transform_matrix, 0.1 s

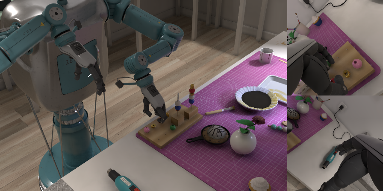R 429 -164 279, 0 0 -100, 100 0 0, 96, tips 15 -12 123, 21 106 124, 4 106 125. L 525 35 54, 0 0 -100, -100 7 0, 20, tips 17 -23 106, 17 -71 108, 6 -44 74. Camera 1152 -681 828, -56 60 -57, 74 67 -4
right matrix: 0.000 1.000 -0.001 0.429 1.000 0.000 0.000 -0.164 0.000 -0.001 -1.000 0.279; gripper: 0.096; thumb: 0.015 -0.012 0.123; index: 0.021 0.106 0.124; middle: 0.004 0.106 0.125
left matrix: -0.072 -0.997 -0.003 0.525 -0.997 0.072 -0.002 0.035 0.003 0.003 -1.000 0.054; gripper: 0.020; thumb: 0.017 -0.023 0.106; index: 0.017 -0.071 0.108; middle: 0.006 -0.044 0.074

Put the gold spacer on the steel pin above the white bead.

left matrix: -0.073 -0.997 -0.002 0.524 -0.997 0.073 -0.004 0.033 0.004 0.002 -1.000 0.041; thumb: 0.017 -0.022 0.106; index: 0.017 -0.072 0.107
